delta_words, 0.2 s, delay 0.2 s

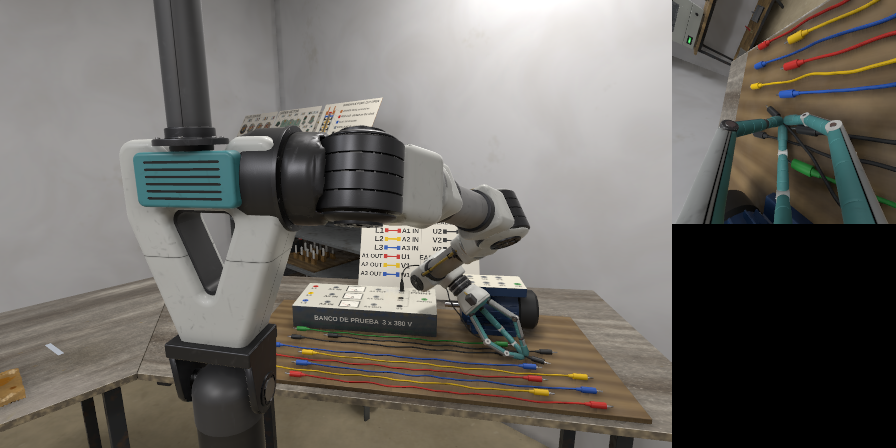R 449 538 905, 56 63 -53, -46 77 44, 3, tips 0 -8 200, 7 2 200, -8 2 200. Base. Camera 1461, -1 21 98, 100 3 0

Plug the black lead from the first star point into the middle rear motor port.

R right 1 up 6 near 1 tipaway 0 close 3t500509500i493498500m508498500 B500500500
